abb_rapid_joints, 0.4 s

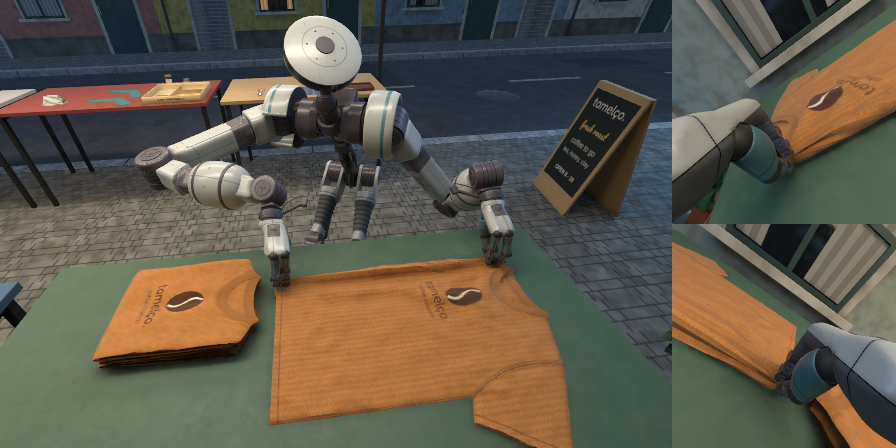R joints 115 41 -87 129 -148 70 -109, 679 32 29, 24 11 -97, 88 40 26, 0, tips 20 45 154, 30 62 155, 5 63 154. L joints 11 30 59 142 44 -85 14, 429 589 31, 24 11 -96, -88 -39 -26, 0, tips 21 -41 153, 31 -62 155, 6 -63 154. Torso joints 272. Base. Camera 1234 371 690, -76 -25 -60, -30 95 -2
T_ROB_R: MoveAbsJ [115.0,40.8,-86.8,128.6,-147.7,70.3,-109.1], vmax, fine, tool0;
T_ROB_R: g_MoveTo 0.0;
T_ROB_R: Set_thumb [19.5,44.6,153.6];
T_ROB_R: Set_index [29.6,61.8,154.7];
T_ROB_R: Set_middle [5.0,62.9,153.7];
T_ROB_L: MoveAbsJ [10.8,30.5,58.6,141.7,44.4,-84.8,13.5], vmax, fine, tool0;
T_ROB_L: g_MoveTo 0.5;
T_ROB_L: Set_thumb [20.9,-41.4,153.4];
T_ROB_L: Set_index [31.1,-61.5,154.7];
T_ROB_L: Set_middle [6.2,-63.0,154.3];
Set_torso [271.9];
Set_base [0.0,0.0,0.0];

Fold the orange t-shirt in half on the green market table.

T_ROB_R: MoveAbsJ [115.1,40.8,-86.8,128.7,-147.5,70.5,-109.2], vmax, fine, tool0;
T_ROB_R: g_MoveTo 36.9;
T_ROB_R: Set_thumb [21.8,26.4,153.2];
T_ROB_R: Set_index [29.8,87.8,155.1];
T_ROB_R: Set_middle [6.0,88.4,154.6];
T_ROB_L: MoveAbsJ [10.8,30.6,58.8,141.8,44.6,-85.0,13.6], vmax, fine, tool0;
T_ROB_L: g_MoveTo 33.7;
T_ROB_L: Set_thumb [21.3,-26.9,153.3];
T_ROB_L: Set_index [29.7,-87.4,155.0];
T_ROB_L: Set_middle [6.0,-83.6,154.1];
